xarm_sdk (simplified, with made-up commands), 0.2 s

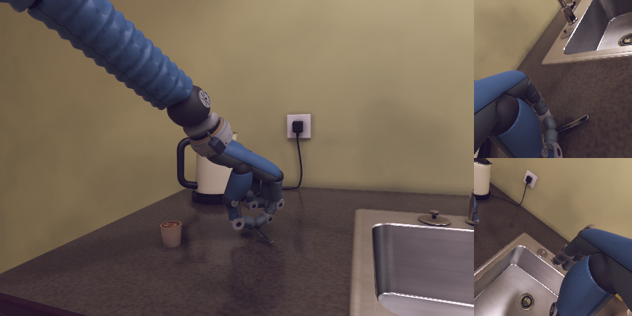R 693 -485 296, 0 0 -100, 100 0 0, 154, tips 26 -17 196, 37 167 199, 7 168 200, -22 168 194. L 912 -52 18, 11 9 -99, -72 70 -2, 0, tips 30 -62 175, 34 -83 177, 11 -69 114, -19 -65 101. Camera 232 -199 279, 96 25 -14, 25 -97 -4
right.set_servo_cartesian([693.0, -484.7, 295.9, -179.9, -0.1, 90.0])
right.set_gripper_position(850)
right.move_thumb(26.3, -17.3, 196.4)
right.move_index(37.1, 167.0, 198.5)
right.move_middle(7.0, 167.8, 199.6)
right.move_ring(-22.1, 168.4, 193.7)
left.set_servo_cartesian([912.3, -52.1, 17.8, -179.0, 7.8, -134.1])
left.set_gripper_position(0)
left.move_thumb(29.8, -62.2, 174.9)
left.move_index(33.9, -83.4, 177.1)
left.move_middle(11.0, -69.1, 114.1)
left.move_ring(-18.6, -64.6, 101.1)

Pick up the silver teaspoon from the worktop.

right.set_servo_cartesian([693.0, -484.8, 295.9, -180.0, -0.1, 90.0])
left.set_servo_cartesian([912.1, -51.8, 34.9, -179.1, 7.8, -134.1])
left.set_gripper_position(2)
left.move_thumb(29.8, -63.3, 174.6)
left.move_index(33.8, -82.6, 176.7)
left.move_middle(11.0, -69.4, 110.8)
left.move_ring(-18.6, -65.1, 97.8)
